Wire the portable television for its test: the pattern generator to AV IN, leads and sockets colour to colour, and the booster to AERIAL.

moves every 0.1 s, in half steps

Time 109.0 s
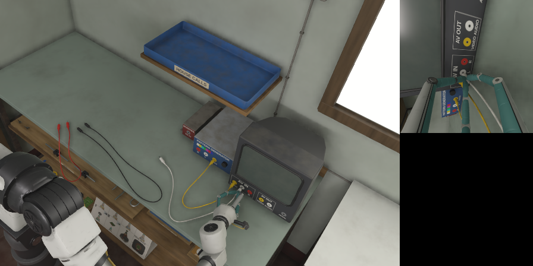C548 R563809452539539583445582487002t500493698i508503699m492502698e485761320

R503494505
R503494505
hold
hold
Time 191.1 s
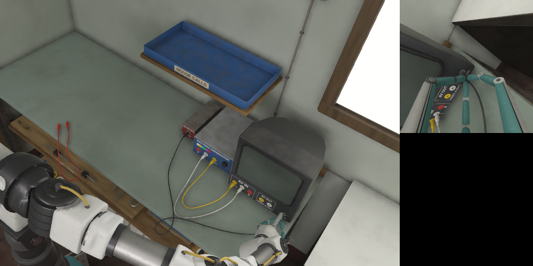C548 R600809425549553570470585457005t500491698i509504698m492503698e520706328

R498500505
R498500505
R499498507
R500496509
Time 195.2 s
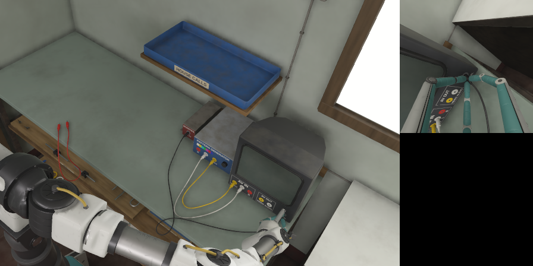C548 R603808428549554569469584456006t500493697i509508698m492507698e522705332

R493500495
R493498495t500497501i497496499m502497499
Rt500493502i502500500m497502501
R497496499t500490502i506503501m493505501
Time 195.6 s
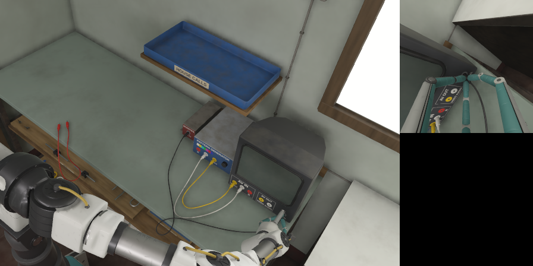C548 R602809427549553569470585456007t500490698i509505698m492504698e521706331

Rt500493502i506504502m492505502
R497498499i504503501m495503501
hold
R496496500
R496494500
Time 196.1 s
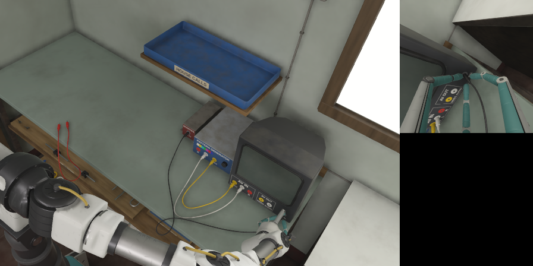C548 R602809427549553569470585457022t500483700i515509699m485509699e521706331

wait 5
R497496499
hold
hold
R497498499
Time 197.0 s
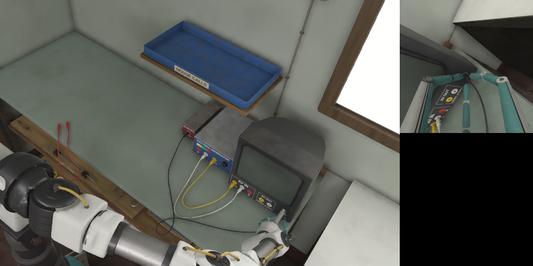C548 R603808427549553569470585457022t500483700i515509699m485509699e521705331

hold
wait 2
R494486497
R492474493
R488456486
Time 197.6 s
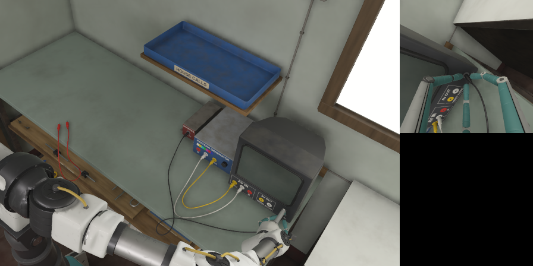C548 R602806426549553569470585457022t500483700i515509699m485509699e521704330

R480444484
R460444485505496497500
R438452494511490494500
R428478509512484493500
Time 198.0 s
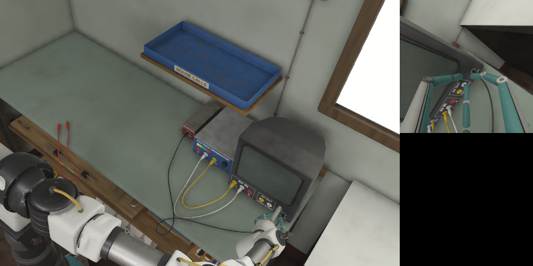C548 R595797425548550573472587458022t500483700i515509699m485509699e518700321

R425498526514482492500
R423514539517482493500
R411516545515484494500
R395508549513484495500
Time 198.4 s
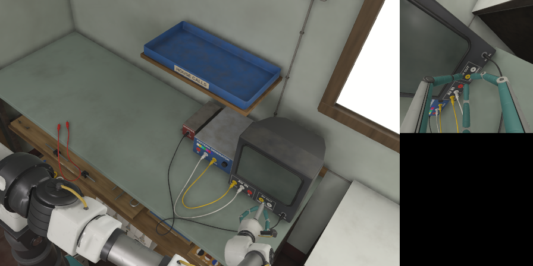C548 R580799432541542581479591463022t500483700i515509699m485509699e517703320

R381502552509484495500
R377496554507484496500
R374494553504486498500
R374492553504486500500
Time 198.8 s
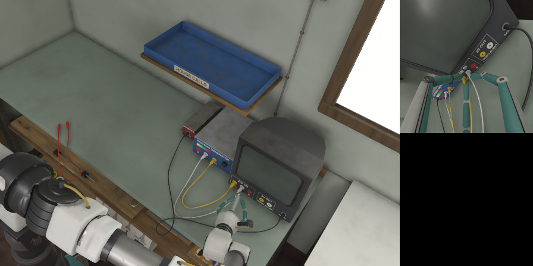C548 R559799441534539586484592465022t500483700i515509699m485509699e517705320

R374492553504486500500e507512517
R375490555504486500500
R377490554502486499500
R376490552502486499500
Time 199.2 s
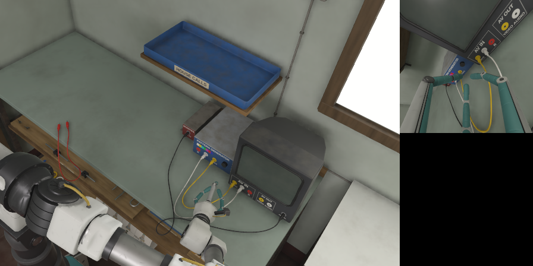C548 R537797451527537589487593465022t500483700i515509699m485509699e518707322

R373490551503486501500
R376490552503486501500
R375490555503486501500
R377492554502488499500e510536544
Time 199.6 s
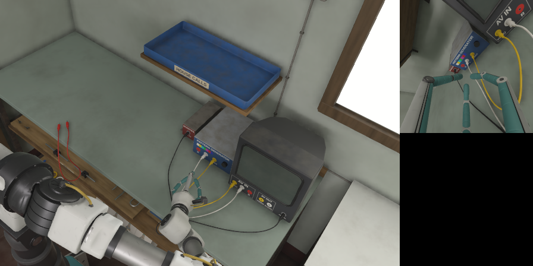C548 R515796461519536591489593465022t500483700i515509699m485509699e519712327

R375492555502488499500e512536552
R378492556502490499500
R378492556500490500500
R383494553499490498500
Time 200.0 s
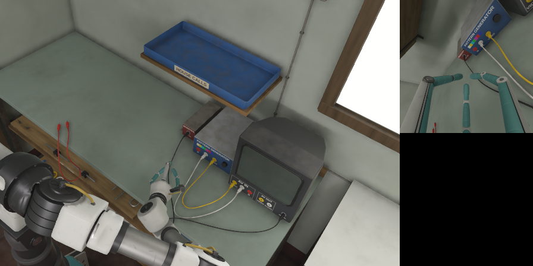C548 R493795471514536592492593465022t500483700i515509699m485509699e521720338

R418496537
hold
hold
hold
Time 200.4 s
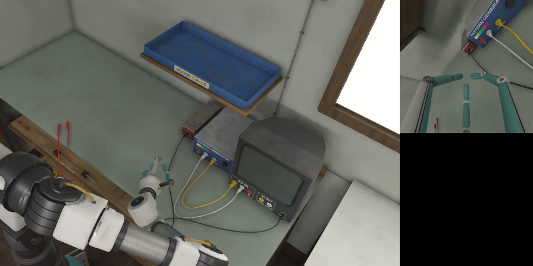C548 R485795474512536592493593464022t500483700i515509699m485509699e521725344

hold
hold
hold
R457496521500498500500
R413496542497496499500e499536566
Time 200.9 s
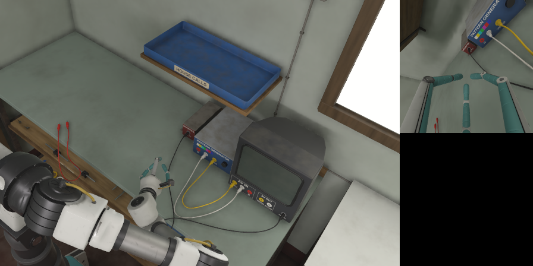C548 R484795475512536593493593465022t500483700i515509699m485509699e521726345

R382496558497494499500e495550593
R379496562496494497500e488554601
R378498560496494497500e480556603
R377498559495494498500
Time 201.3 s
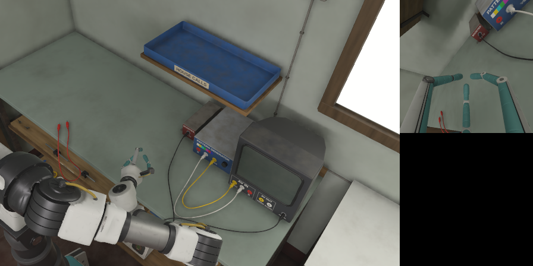C548 R464795485508538592495593463022t500483700i515509699m485509699e519736363

R377498559495494498500
R378498560495494498500
R378498560496494497500e449548609
R380498559496494497500e445542609
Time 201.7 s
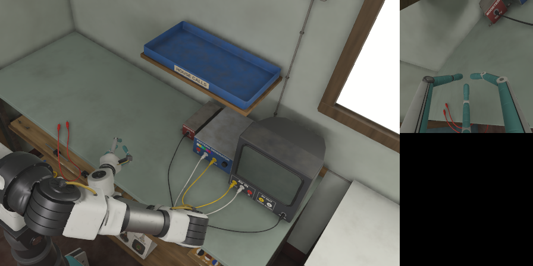C548 R442795496505540591498592460022t500483700i515509699m485509699e511746383

R380498559496492497500e439534607
R380500559495492498500
R380502559492490498500
R380506559490488498500
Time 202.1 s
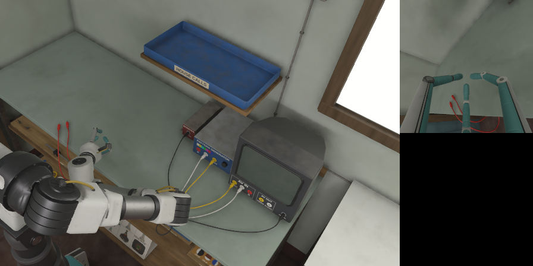C548 R421796507501543590501590457022t500483700i515509699m485509699e499752402

R382508558487484500500
R383512557484480500500
R386518558479474500500e445474588
R390526556476470497500
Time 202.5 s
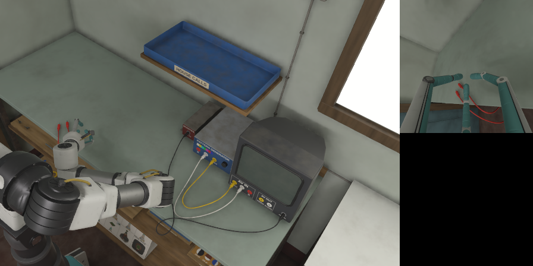C548 R399799517492551585507586449022t500483700i515509699m485509699e486752418

R402532550476470497500
R417536540478474498500
R447538524486484499500
R473536512493492499500
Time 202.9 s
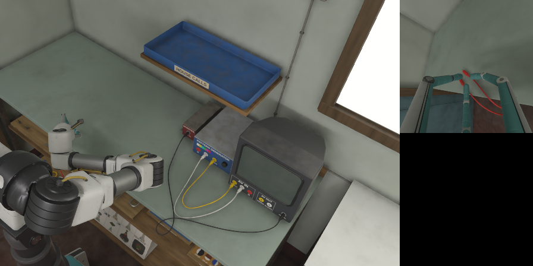C548 R383806525480562576517579440022t500483700i515509699m485509699e478747430

R492526502
R497514499
hold
hold
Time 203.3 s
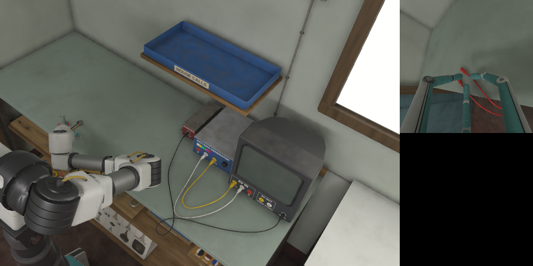C548 R382810525479563575517578440022t500483700i515509699m485509699e477748430

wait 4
R500500500
hold
hold
hold
R494502514500496500500
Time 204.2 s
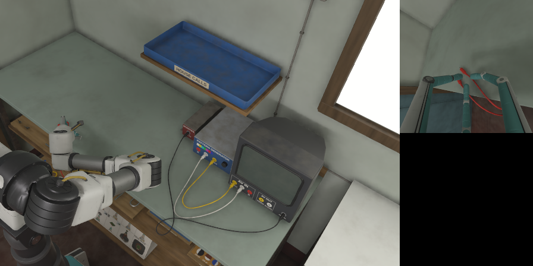C548 R383810525479563575517578440022t500483700i515509699m485509699e477748430

R491504530500494500500
R488508550500490500500
R484510559499488498500
R484516559499488498500
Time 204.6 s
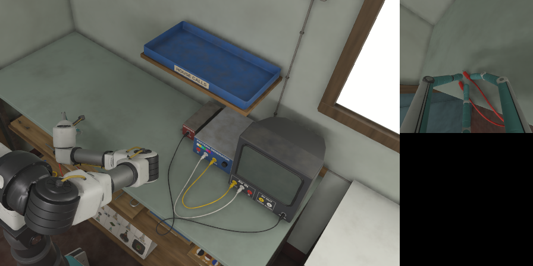C548 R381812533475563574521578441022t500483700i515509699m485509699e475746433

R483518550500490500500
R489522531
R492522515
R496522505
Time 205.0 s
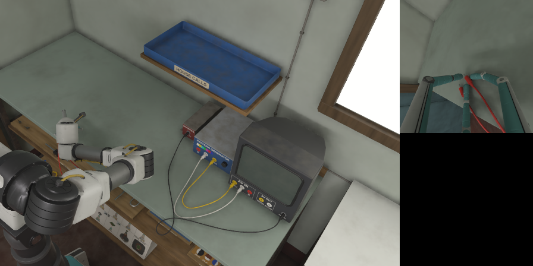C548 R379816539472563573523578441022t500483700i515509699m485509699e470746436

R498518501
R497514499
Ri500503501
Rm499505502
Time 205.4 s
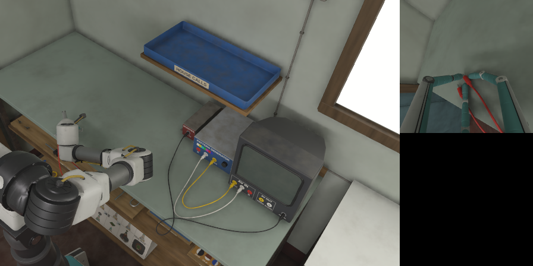C548 R379817539472562573523578442018t500483700i514504698m486504698e470747435

Rt500505500i496502502m503502502
Rt500503499i498503500m502503500
Rt500508497i492499498m508500498
Rt500508498i491499498m509499498
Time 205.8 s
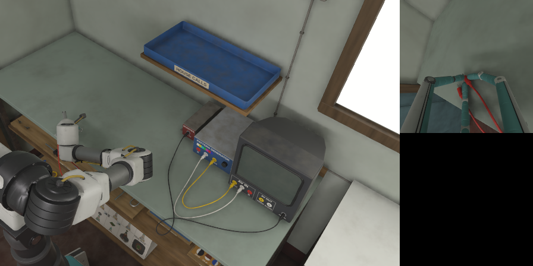C548 R379817539472563573523578442009t500489698i511502698m489502698e469747435

R497500499t500506499i493500499m507500499
R497494499t500505499i492499498m508500498
R498486501m508499498
R498480505
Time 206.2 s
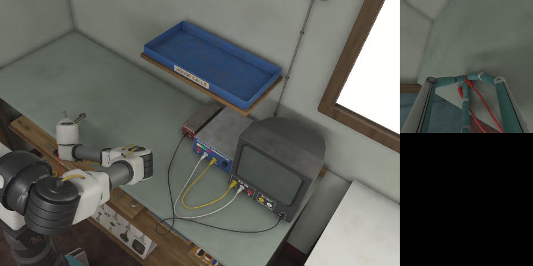C548 R379816539472563573523578441007t500492698i510503698m489504698e470747436

R499474514t500502499m508497497
R500472530i492497497
R501470540t500501500m509497497
R502470546
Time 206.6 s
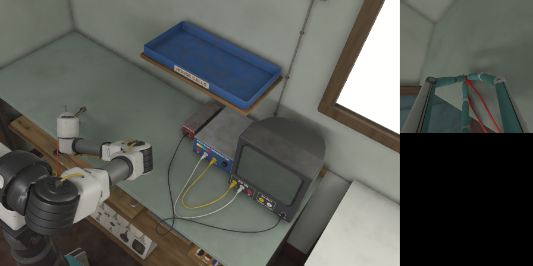C548 R379812545472563573523578442007t500491698i510503698m489503698e469743438

R504472546i492498497
R501476540
R500482530
hold
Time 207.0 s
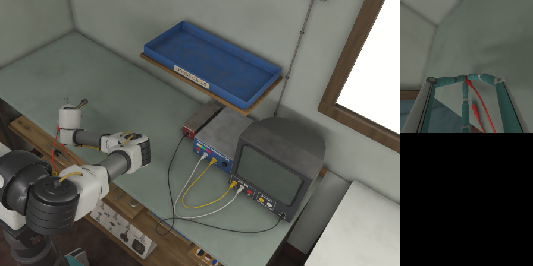C548 R380808551472563573523578441007t500491698i510503698m489503698e467738442

hold
hold
Rm509498497
R497498499
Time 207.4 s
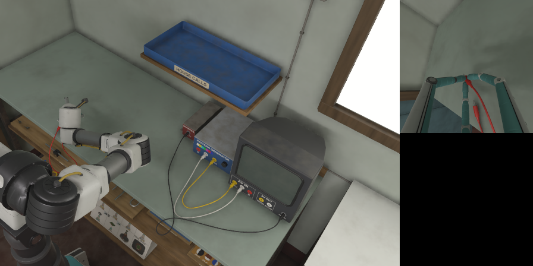C548 R380808551472563573523578441007t500492698i510503698m489503698e467738442

Ri491498497
hold
hold
hold
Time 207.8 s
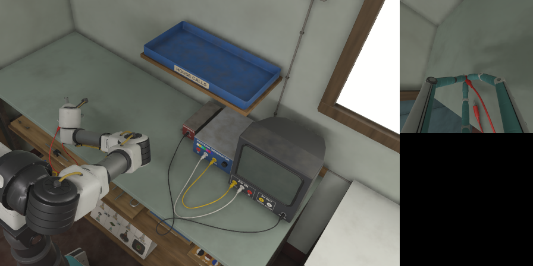C548 R380808551472563573523578442007t500492698i510503698m489503698e467738442

hold
hold
hold
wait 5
R515496508500504500500
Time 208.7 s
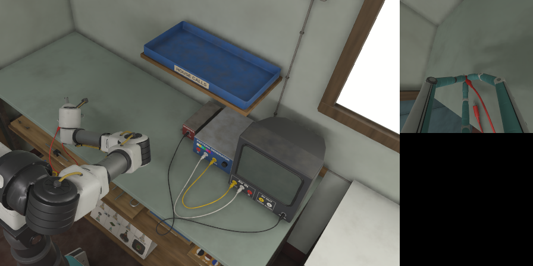C548 R380808551472563573523578441007t500492698i510503698m489503698e467738442

R535496515500510500500
R561494526503518501500t500501500m510498497
R581492534505524502500
R599492540505530502500
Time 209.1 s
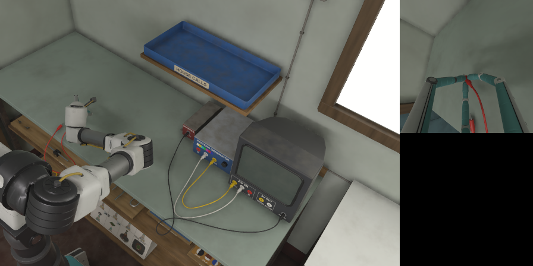C548 R392807557480561576516579441007t500491698i510504698m489503698e469739441

R609490544507532501500
R616490543506534499500
R619488536506536499500
R621486524506536499500
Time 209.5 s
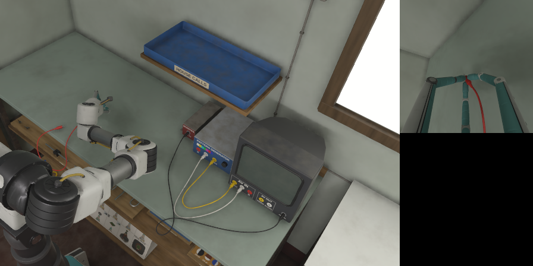C548 R414805564496559581503581441007t500491698i510503698m489503698e473740438

R624488507506534499500
R622488487506532499500
R620488470506528499500i491499497
R614486451504526500500
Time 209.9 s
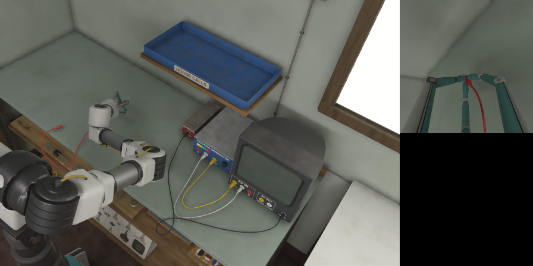C548 R437803562512556582492583445007t500492698i510504698m489503698e480742433

R609488437504524498500
R603486425502522499500
R596488417502520499500
R594488414502518499500
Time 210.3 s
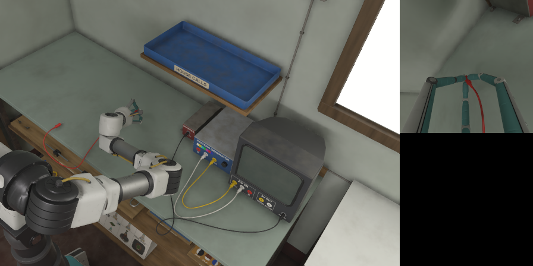C548 R457801548523555581485584447007t500492698i510504698m489503698e493743421

R593490410502518499500m510499497
R593488410502518499500
R593488410502518499500
R591488411502518499500
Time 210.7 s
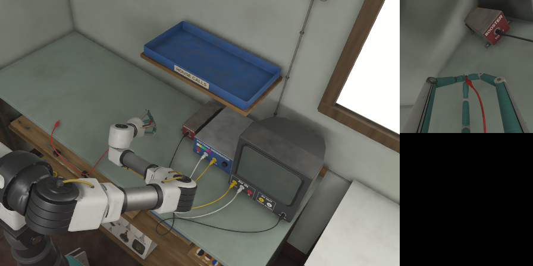C548 R474799532531554578480584450007t500492698i510504698m490504698e504742407

R591490411501518497500
R590490409502516499500
R592490408502516499500
R591492406502516499500
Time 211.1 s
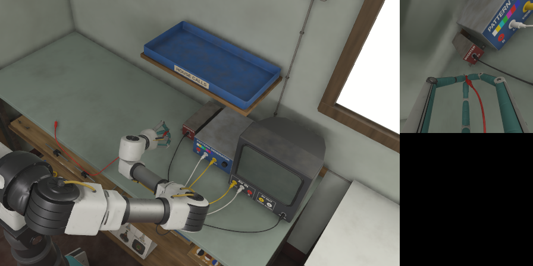C548 R492797516539553575475585453007t500492698i510504698m490504698e512741391

R588492406501516497500e538474410
R586494407501516497500
R586494407502516499500
R585496405500514500500
